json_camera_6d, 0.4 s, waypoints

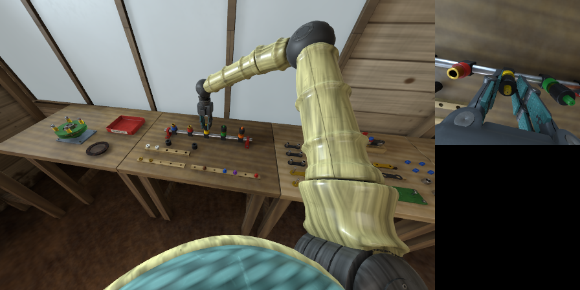R -69 -125 936, -1 73 69, 96 20 -20, 30. Head -22 43. Camera 666, 0 -73 -69
{"arm": {"position": [-0.069, -0.125, 0.936], "rotation": [0.286, -0.656, 0.699, 0.958, 0.199, -0.204], "gripper": 0.030}, "head": [-0.389, 0.755]}

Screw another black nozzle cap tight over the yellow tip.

{"arm": {"position": [-0.069, -0.124, 0.936], "rotation": [0.529, -0.578, 0.622, 0.849, 0.365, -0.383], "gripper": 0.024}, "head": [-0.389, 0.755]}
